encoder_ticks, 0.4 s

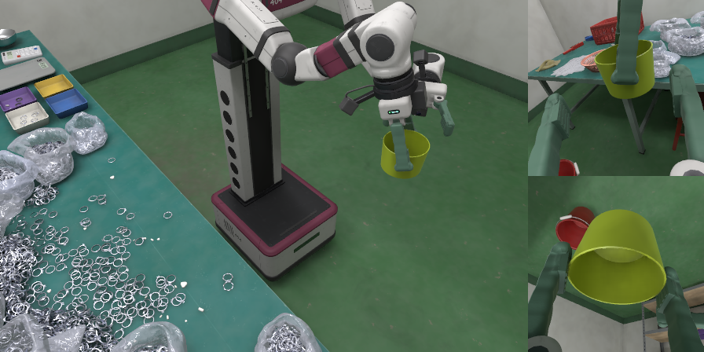R joints 61 8 71 20 -110 -10, 619 -161 236, 27 17 -95, -51 86 0, 85. L joints 34 -6 59 -97 47 -86, 585 -79 233, 50 -86 -4, -86 -50 -1, 100. Torso joints 741. Camera 917 -704 708, -59 43 -68, 62 78 -5
2738,2137,2853,2279,798,1929,85,2440,1974,2721,941,2582,1067,100,741

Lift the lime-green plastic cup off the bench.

2776,2118,2806,2266,815,1939,79,2525,1936,2568,1010,2519,968,100,741
